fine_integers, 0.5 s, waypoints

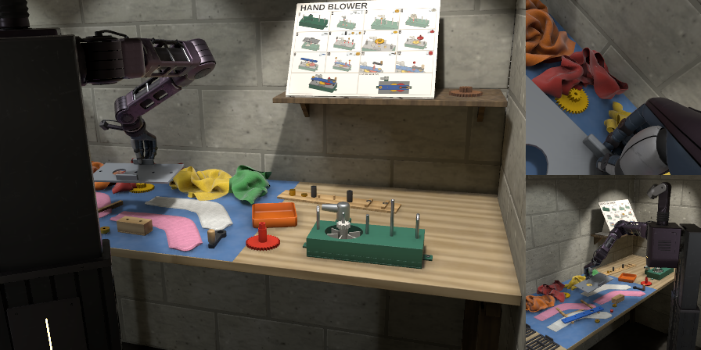R 486 -252 149, 1 0 -100, 89 -46 1, 1, tips 13 32 104, 17 46 105, 4 45 105, -10 44 101, -22 42 91. Base. Camera -1164 -153 579, 92 -27 -29, -29 -96 -4
48641,-25156,14875,26792,16271,101,110,1331,3163,10433,1723,4556,10536,394,4510,10518,-1032,4404,10081,-2230,4154,9122,0,0,0

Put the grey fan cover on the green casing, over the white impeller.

36641,-38298,23295,25193,18861,45,0,1544,6463,8533,1623,2600,9543,389,3741,10148,-955,4301,10028,-2241,4096,9129,-8,4,1
